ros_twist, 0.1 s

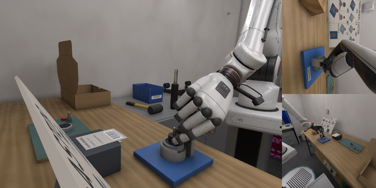R 574 -188 82, 12 -66 -74, 98 21 -3, 15, tips 22 39 177, 22 87 179, 9 64 89, -15 61 79, -31 60 72. Base. Camera 1014 -46 291, -84 -51 -21, -52 85 3

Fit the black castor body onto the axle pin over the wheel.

twist: {linear: {x: -0.006, y: -0.002, z: 0.021}, angular: {x: 0.00, y: 0.00, z: 0.00}}
gripper: {position: 0.019}
thumb: {thumb_x: 0.000, thumb_y: -0.015, thumb_z: 0.001}
index: {index_x: -0.005, index_y: 0.016, index_z: 0.001}
middle: {middle_x: 0.000, middle_y: 0.000, middle_z: 0.000}
ring: {ring_x: 0.000, ring_y: 0.000, ring_z: 0.000}
little: {little_x: 0.000, little_y: 0.000, little_z: 0.000}
cmd_vel: {linear: {x: 0.000, y: 0.000}, angular: {z: 0.00}}
